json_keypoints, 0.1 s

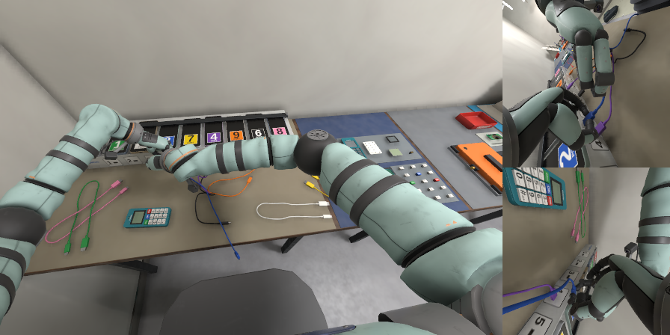R 538 196 864, 72 3 -70, 1 100 5, 17, tips 14 18 90, 14 61 91, 6 36 62. L 583 208 832, 12 -3 -99, 1 100 -3, 3, tips 15 -28 90, 16 -48 92, 5 -38 53. Base. Head -9 46. Camera 154 -10 1328, 57 -10 -82, -15 -99 2
{"right": {"points": [451.8, 192.3, 947.4, 537.7, 177.2, 862.8, 537.9, 214.6, 864.7], "thumb": [13.8, 18.5, 90.1], "index": [14.0, 60.8, 91.3], "middle": [5.6, 36.3, 62.5]}, "left": {"points": [568.9, 212.5, 951.3, 582.8, 219.6, 831.7, 582.6, 197.0, 832.5], "thumb": [14.8, -28.1, 90.3], "index": [16.3, -48.4, 91.7], "middle": [5.1, -38.1, 53.0]}, "base": [0.0, 0.0, 0.000], "head": [-0.149, 0.798]}

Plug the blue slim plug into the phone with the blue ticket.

{"right": {"points": [454.3, 194.3, 945.6, 540.0, 179.0, 861.0, 540.3, 216.7, 862.8], "thumb": [13.8, 17.9, 90.6], "index": [14.2, 61.0, 91.3], "middle": [5.6, 36.3, 62.1]}, "left": {"points": [577.3, 225.1, 945.7, 593.4, 225.3, 826.4, 593.4, 205.4, 828.0], "thumb": [15.2, -34.6, 87.3], "index": [17.2, -40.5, 87.0], "middle": [5.1, -38.2, 53.0]}}
